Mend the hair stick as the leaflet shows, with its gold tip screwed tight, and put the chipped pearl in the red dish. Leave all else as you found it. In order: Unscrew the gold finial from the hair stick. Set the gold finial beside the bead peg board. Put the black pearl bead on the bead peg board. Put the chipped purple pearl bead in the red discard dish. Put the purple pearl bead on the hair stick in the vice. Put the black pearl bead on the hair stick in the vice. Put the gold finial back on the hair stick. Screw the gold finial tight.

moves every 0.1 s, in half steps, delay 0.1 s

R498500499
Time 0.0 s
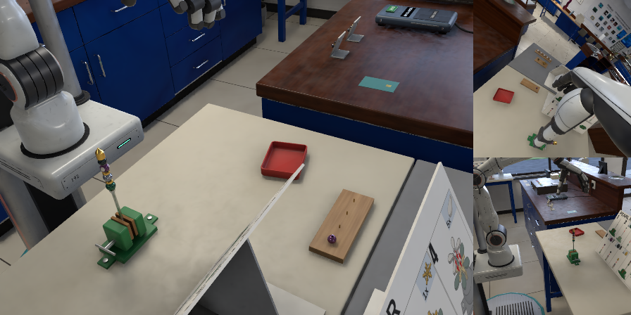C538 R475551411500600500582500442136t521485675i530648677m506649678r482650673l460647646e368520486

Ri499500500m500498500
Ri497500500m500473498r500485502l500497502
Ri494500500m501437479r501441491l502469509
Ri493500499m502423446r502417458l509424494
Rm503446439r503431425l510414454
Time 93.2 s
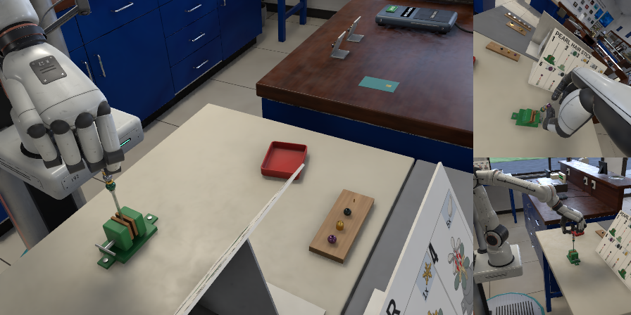C538 R443603383503600497564496424010t524544655i525589656m509561605r486557594l470555585e368521496

hold
hold
hold
hold
hold
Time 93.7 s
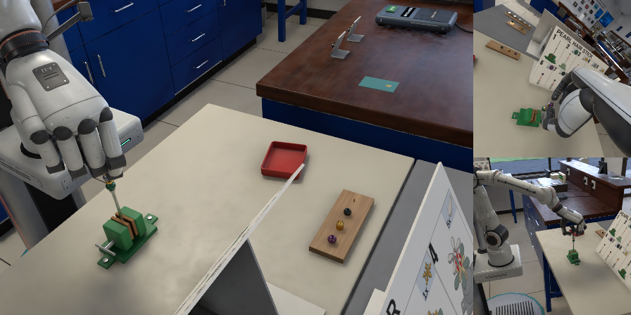C538 R443605383503600497564495424010t524544655i525589656m509561605r486557594l470555585e368521496

hold
R500500500
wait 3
Rt500503500i500497500
Rt500505500i501495500
hold
Rt500503500i501495500
Rt500502500i500495500
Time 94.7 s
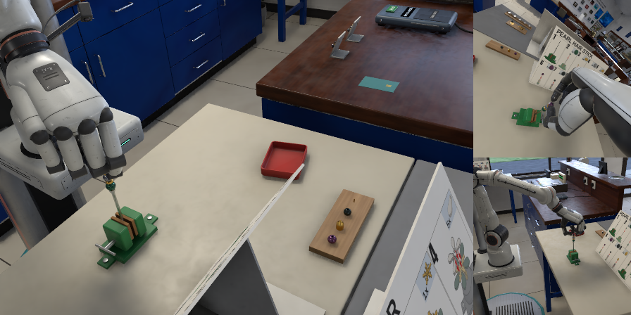C538 R443605383503600497564495424003t524549655i526585656m509562605r486557594l470555585e368521496

Rt500502500i500495500
Rt500503500i500495500
Rt500499500i500499500
Rt500501499i500498499r500500499l500500499
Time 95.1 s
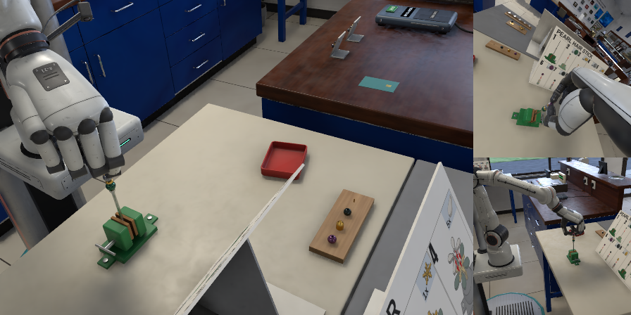C538 R443605383503600496564495424000t524550655i526581657m509562605r486557594l470555585e368521496

Rt501503498i501497498m500500497r500501496l500501497
Rm500499495r500500496l501500496
Rt500504498i501496498r500500496l501501496
Rm500500495r500500496l500501496
Rt500504498i500495498m500500496r500500496l500501497
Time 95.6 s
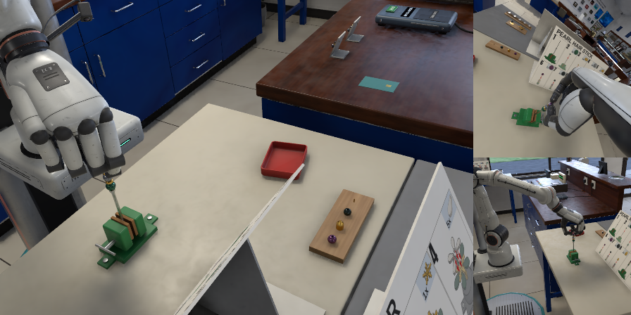C538 R443605383503600497564495424000t525551654i526580656m509561600r486557589l470556580e368521496

Rt501505498m500500496r500501496l500501497
Ri501494498m500500496r500501496l500501497
R500494500500502500500t501506498i501494497m500500496r500501496l500501497
R500488500m500501496r499501497l500501497
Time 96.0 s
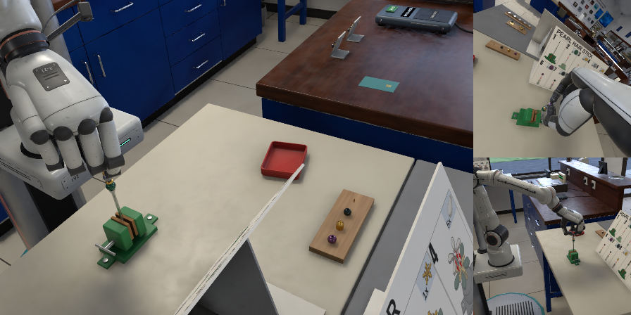C538 R443605383503600497564495423000t525551655i526580657m510561594r486558584l469558576e368521496

R497480501500504500500
R497476501502504501500m500501497r499502498l500501498
R500474500502504501500
R500476500m500502498r500502498
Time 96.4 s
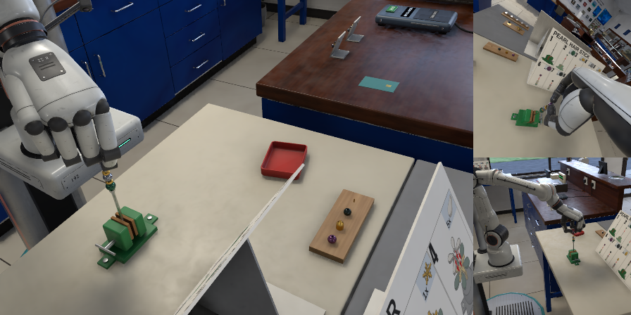C538 R443600383503600497562496422000t525551655i526580657m510562590r485559581l469559573e367521497

R500474500500502500500
R500474500499504502500
R505474504501504503500
R514476509502504501500
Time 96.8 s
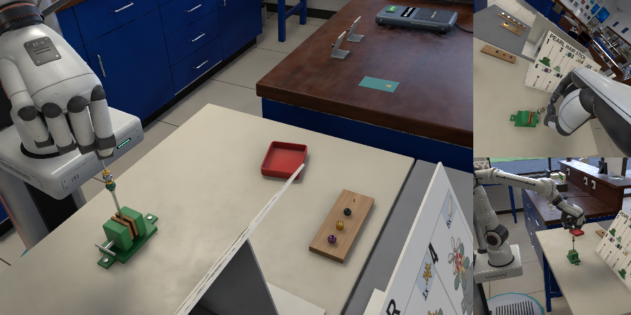C538 R443594383502600497560497420000t525551655i526580657m510564589r486561580l469559572e366522497

R528480518
R541484528500502500500
R555488537500504500500
R567490545
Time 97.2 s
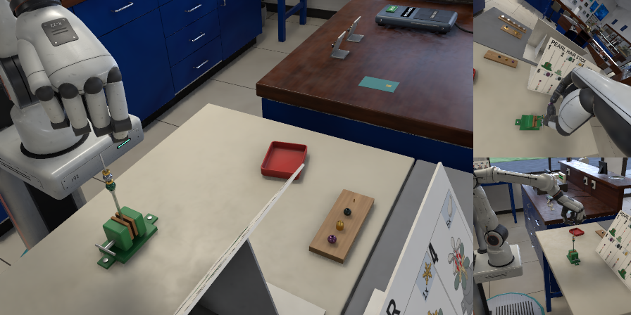C538 R450591388502600498558497418000t525551655i526580657m510564589r486561580l469559572e365522496

R578494551502502501500
R585496555502502501500
R587498556500504500500
R586498558
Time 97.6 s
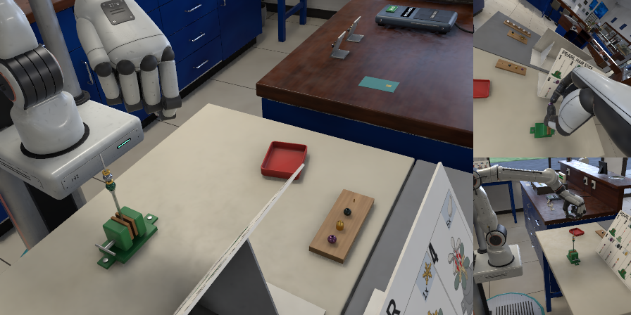C538 R468590399501600498555498417000t525551655i526580657m510564589r486561580l469559572e364521490

R586500558503502499500
R589502557503502499500
R587506556503502499500
R584514557503502499500
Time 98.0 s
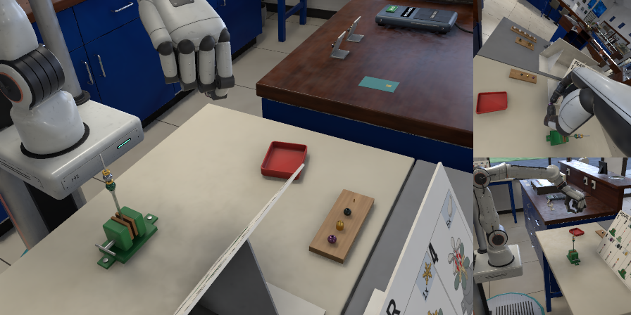C538 R487590411500600498553498415000t525551655i526580657m510564589r486561580l469559572e370520483

R581528554503504499500
R576542550
R567560545501502498500
R556572540501502498500
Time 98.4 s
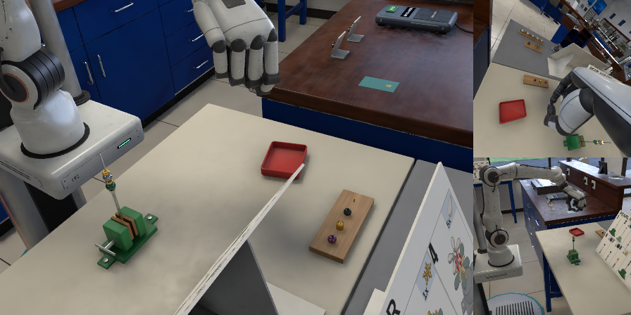C538 R505597422500600498551499414000t525551655i526580657m510564589r486561580l469559572e383520478

R544584531503504499500
R534592524
R522594516501502496500
R512592508501504496500
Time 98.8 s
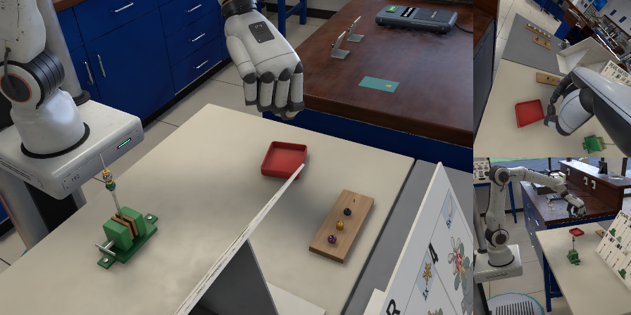C538 R515616429499600499549500413000t525551655i526580657m510564589r486561580l469559572e396522476

R505586504
R501576503501504498500
R497558501
R496544501500504500500
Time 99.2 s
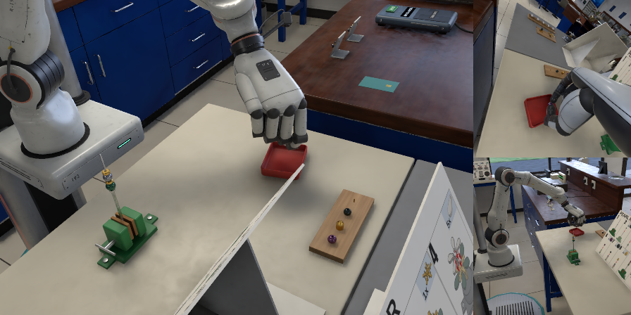C538 R517634430500600500546500411000t525551655i526580657m510564589r486561580l469559572e405524474

R496526499
R496516499500504500500
R496506499
hold
